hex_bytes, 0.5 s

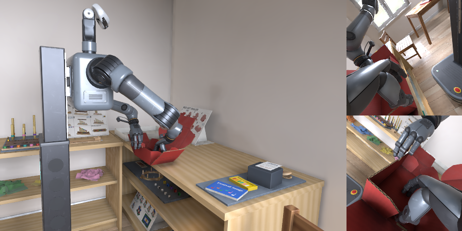R -66 436 1352, -5 100 -4, -59 0 81, 54, tips 17 11 124, 27 82 125, 6 82 124, -13 40 67. L -227 382 1410, 0 100 0, -53 0 85, 47, tips 17 -16 124, 27 -81 125, 6 -78 124, -13 -40 66. Base. Camera 1216, 0 13 99, 100 -3 0

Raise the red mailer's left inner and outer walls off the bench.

8008008008008008006D280080080080080080080080080080080080089282973D8008008006DD8008008008008008008007DE804800800800800800800
